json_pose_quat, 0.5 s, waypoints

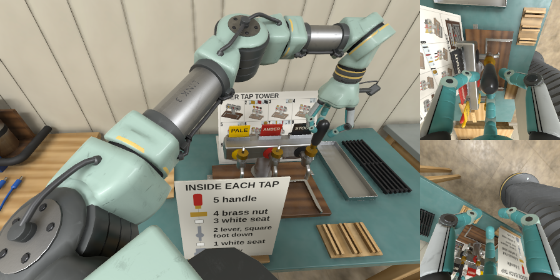R 396 -260 369, 0 0 -100, -79 62 0, 35, tips 0 -25 147, 22 13 147, -22 13 146. L 632 148 309, 0 0 -100, -17 -99 0, 36, tips 0 27 146, 18 -20 146, -22 -11 145. Base. Head 45 42. Camera 86 58 670, 52 53 -67, 71 -71 0
{"right": {"position": [0.396, -0.260, 0.369], "rotation": [0.002, -0.439, 0.899, 0.000], "gripper": 0.035, "thumb": [0.000, -0.025, 0.147], "index": [0.022, 0.013, 0.147], "middle": [-0.022, 0.013, 0.146]}, "left": {"position": [0.632, 0.148, 0.309], "rotation": [0.001, 0.996, -0.084, 0.001], "gripper": 0.036, "thumb": [0.000, 0.027, 0.146], "index": [0.018, -0.020, 0.146], "middle": [-0.022, -0.011, 0.145]}, "base": [0.000, 0.000, 0.000], "head": [0.784, 0.732]}

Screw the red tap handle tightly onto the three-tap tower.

{"right": {"thumb": [0.000, -0.026, 0.147], "middle": [-0.023, 0.013, 0.147]}, "left": {"position": [0.633, 0.149, 0.328], "rotation": [0.001, 0.997, -0.083, 0.002], "gripper": 0.039, "index": [0.023, -0.015, 0.146], "middle": [-0.025, -0.014, 0.146]}}
